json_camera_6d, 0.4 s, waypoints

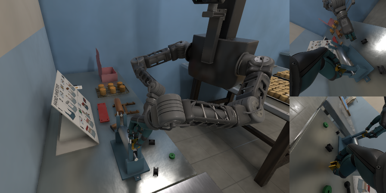R -11 171 829, -44 79 43, -2 47 -88, 14, tips 15 31 124, 25 60 126, 6 61 125, -10 40 60. L -35 166 575, -38 88 29, 39 44 -81, 14, tips 14 -33 124, 24 -62 125, 5 -62 124, -10 -43 56. Base. Camera 588, 3 -88 -48
{"right": {"position": [-0.011, 0.171, 0.829], "rotation": [0.900, 0.393, 0.190, -0.020, 0.473, -0.881], "gripper": 0.014, "thumb": [0.015, 0.031, 0.124], "index": [0.025, 0.060, 0.126], "middle": [0.006, 0.061, 0.125], "ring": [-0.010, 0.040, 0.060]}, "left": {"position": [-0.035, 0.166, 0.575], "rotation": [0.836, 0.198, 0.512, 0.392, 0.437, -0.809], "gripper": 0.014, "thumb": [0.014, -0.033, 0.124], "index": [0.024, -0.062, 0.125], "middle": [0.005, -0.062, 0.124], "ring": [-0.010, -0.043, 0.056]}, "base": [0.000, 0.000, 0.000]}

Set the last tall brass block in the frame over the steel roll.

{"right": {"position": [-0.025, 0.096, 0.779], "rotation": [0.891, 0.326, 0.316, 0.135, 0.474, -0.870], "gripper": 0.000, "thumb": [0.018, 0.055, 0.114], "index": [0.022, 0.047, 0.121], "middle": [0.006, 0.051, 0.120], "ring": [-0.010, 0.041, 0.058]}, "left": {"position": [-0.036, 0.200, 0.592], "rotation": [0.836, 0.199, 0.511, 0.391, 0.436, -0.810], "gripper": 0.000, "thumb": [0.015, -0.053, 0.117], "index": [0.022, -0.052, 0.122], "middle": [0.005, -0.051, 0.119], "ring": [-0.010, -0.043, 0.056]}, "base": [0.000, 0.000, 0.000]}
